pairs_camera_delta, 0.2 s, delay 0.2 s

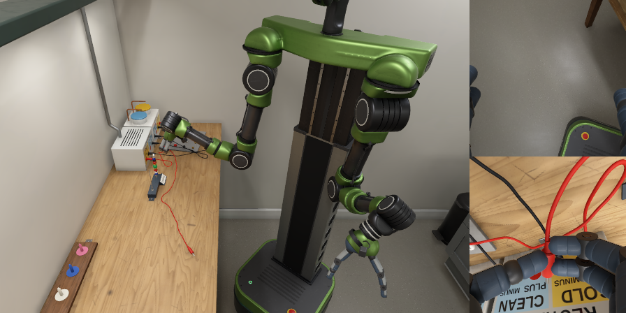R -345 -37 1548, -38 69 62, -27 56 -79, 1, tips 0 -9 126, 12 9 129, -12 9 130. L 354 365 901, -13 99 6, -89 -14 44, 126, tips 0 75 145, 12 -74 147, -12 -74 147. Base. Camera 961, 3 -82 -58

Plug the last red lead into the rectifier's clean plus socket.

R: position x=-29 y=-14 z=+40 rotation rx=-9.5 ry=-10.3 rz=-26.7 grip=-1 thumb thumb_x=+0 thumb_y=+21 thumb_z=-18 index index_x=+0 index_y=-18 index_z=-12 middle middle_x=+0 middle_y=-20 middle_z=-14 | L: position x=+0 y=+0 z=+0 | base forward=+0 left=+0 turn_left=+0.0
